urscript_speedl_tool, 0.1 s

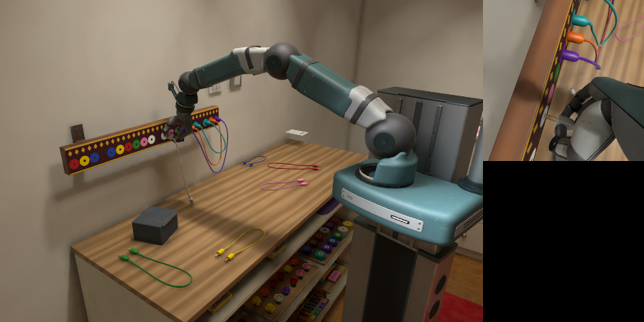R -270 406 1236, -73 66 -14, 53 69 50, 3, tips 17 33 106, 18 58 108, 7 45 63. Base. Camera 1506, 0 37 93, 100 0 0

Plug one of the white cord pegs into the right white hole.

speedl(in_tool([0.011, 0.001, 0.007, 0.03, -0.01, 0.02]), a=5)
rq_move(255)
set_thumb([0.000, 0.000, 0.000])
set_index([0.000, 0.000, 0.000])
set_middle([0.000, 0.000, 0.000])
set_base([0.000, 0.000, 0.00])
